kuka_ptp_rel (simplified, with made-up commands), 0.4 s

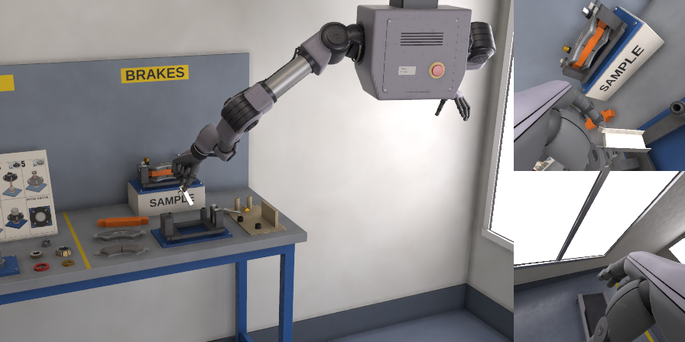R joints 53 5 40 -30 -111 117, 589 -423 1178, 2 -1 -100, -61 -79 -1, 96, tips 15 -12 123, 26 105 124, 5 106 125, -16 106 122, -40 102 103. L joints -32 54 90 6 -45 49, 291 663 1018, -23 32 -92, -90 -44 7, 10, tips 14 -29 124, 22 -63 126, 5 -44 63, -12 -43 56, -28 -40 51. Torso joints 713. Base. Camera -1898 725 1783, 94 -14 -31, -14 -99 1

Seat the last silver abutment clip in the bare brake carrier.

L: PTP_REL {A1 1.78, A2 -5.90, A3 -8.01, A4 -19.73, A5 -3.01, A6 -3.71}
L: GRIP(0.0)
L: SET_thumb({thumb_x 1.5, thumb_y 0.0, thumb_z 0.1})
L: SET_middle({middle_x 0.0, middle_y -1.0, middle_z 0.1})
L: SET_little({little_x -0.2, little_y -0.9, little_z 0.1})
